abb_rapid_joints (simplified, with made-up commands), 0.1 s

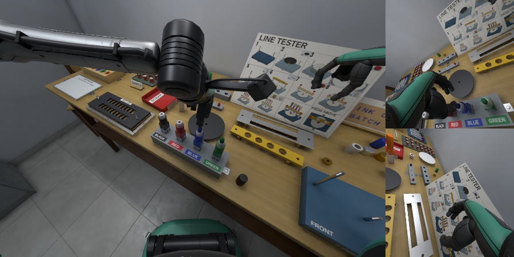R joints 142 93 -114 109 90 -70 5, 486 -416 202, 0 0 -100, 98 20 0, 47, tips 15 16 124, 24 77 125, 6 78 125, -10 40 66, -22 39 60. L joints 118 29 -94 125 68 -79 84, 413 -38 164, -1 0 -100, -96 30 1, 24, tips 14 -29 123, 23 -68 125, 6 -68 125, -10 -40 66, -21 -39 59. Torso joints 189. Base. Camera 164 -2 429, 63 -2 -78, -3 -100 1
T_ROB_R: MoveAbsJ [142.2,93.3,-114.0,109.0,90.3,-70.2,5.4], v10, fine, tool0;
T_ROB_R: g_MoveTo 46.7;
T_ROB_R: Set_thumb [15.0,15.9,124.1];
T_ROB_R: Set_index [24.4,77.3,124.8];
T_ROB_R: Set_middle [5.8,77.9,124.8];
T_ROB_R: Set_ring [-10.0,40.1,65.9];
T_ROB_R: Set_little [-21.6,38.7,59.8];
T_ROB_L: MoveAbsJ [118.2,28.6,-93.7,125.3,68.4,-79.2,83.6], v10, fine, tool0;
T_ROB_L: g_MoveTo 23.9;
T_ROB_L: Set_thumb [14.3,-28.8,123.3];
T_ROB_L: Set_index [23.4,-67.7,125.0];
T_ROB_L: Set_middle [6.1,-67.6,125.2];
T_ROB_L: Set_ring [-9.8,-40.4,66.1];
T_ROB_L: Set_little [-21.2,-39.2,59.3];
Set_torso [189.3];
Set_base [0.0,0.0,0.0];

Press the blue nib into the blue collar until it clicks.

T_ROB_R: MoveAbsJ [141.3,91.7,-114.3,109.6,89.8,-68.8,7.5], v80, fine, tool0;
T_ROB_R: g_MoveTo 33.8;
T_ROB_R: Set_thumb [15.0,21.4,124.1];
T_ROB_R: Set_index [23.4,72.8,124.8];
T_ROB_R: Set_middle [6.8,72.9,124.8];
T_ROB_R: Set_ring [-10.1,40.1,65.9];
T_ROB_R: Set_little [-21.3,38.7,59.8];
T_ROB_L: MoveAbsJ [118.4,29.2,-93.5,125.8,68.5,-79.5,83.2], v40, fine, tool0;
T_ROB_L: g_MoveTo 50.0;
T_ROB_L: Set_thumb [16.4,-9.4,125.3];
T_ROB_L: Set_index [23.4,-77.0,125.0];
T_ROB_L: Set_middle [6.1,-77.6,125.2];
T_ROB_L: Set_little [-21.4,-39.6,59.0];
Set_base [0.1,0.0,0.0];
